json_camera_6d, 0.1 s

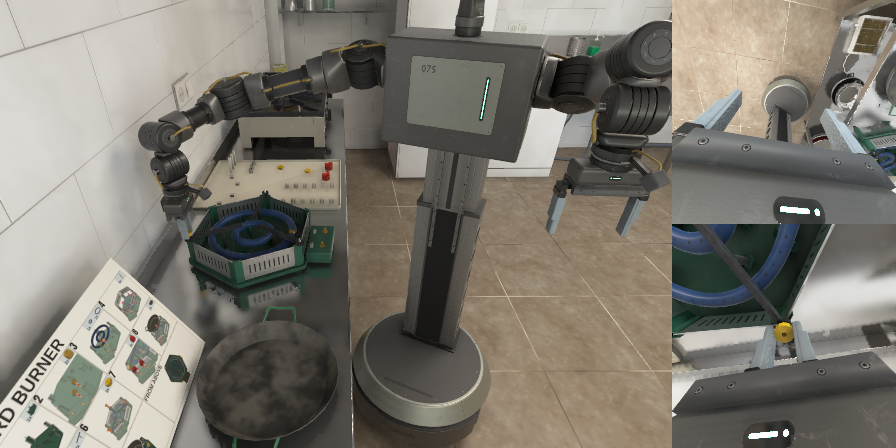R -430 22 1196, 1 83 55, 4 55 -83, 25. L 443 4 731, 1 84 55, -100 -3 7, 110. Base. Camera 790, -1 -84 -54
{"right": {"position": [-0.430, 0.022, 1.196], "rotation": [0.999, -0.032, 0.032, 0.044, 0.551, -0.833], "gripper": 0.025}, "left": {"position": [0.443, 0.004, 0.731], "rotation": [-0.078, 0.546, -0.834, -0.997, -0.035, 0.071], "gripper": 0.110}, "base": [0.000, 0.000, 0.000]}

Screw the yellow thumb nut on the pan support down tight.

{"right": {"position": [-0.431, 0.023, 1.196], "rotation": [0.999, -0.033, 0.032, 0.044, 0.551, -0.833], "gripper": 0.040}, "left": {"position": [0.442, 0.004, 0.731], "rotation": [-0.078, 0.546, -0.834, -0.997, -0.035, 0.071], "gripper": 0.110}, "base": [0.000, 0.000, 0.000]}
